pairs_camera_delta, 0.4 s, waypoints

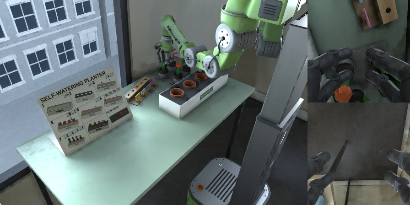R 706 -380 1705, 1 79 61, -73 -41 54, 77, tips 18 -46 147, 18 47 147, -18 47 147, -18 -47 147. L 65 -255 1576, -6 75 66, -60 -56 57, 17, tips 18 17 147, 18 -17 147, -18 -16 147, -18 17 147. Base. Camera 1744, 0 -79 -61

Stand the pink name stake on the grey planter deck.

R: position x=+0 y=+0 z=+0 grip=-1 thumb thumb_x=+0 thumb_y=+0 thumb_z=+0 index index_x=+0 index_y=+0 index_z=+0 middle middle_x=+0 middle_y=+0 middle_z=+0 ring ring_x=+0 ring_y=+0 ring_z=+0 | L: position x=-67 y=+81 z=+49 rotation rx=-2.6 ry=-15.7 rz=-18.1 grip=-1 thumb thumb_x=+0 thumb_y=+0 thumb_z=+0 index index_x=+0 index_y=+0 index_z=+0 middle middle_x=+0 middle_y=+0 middle_z=+0 ring ring_x=+0 ring_y=+0 ring_z=+0 | base forward=+0 left=+0 turn_left=+0.0
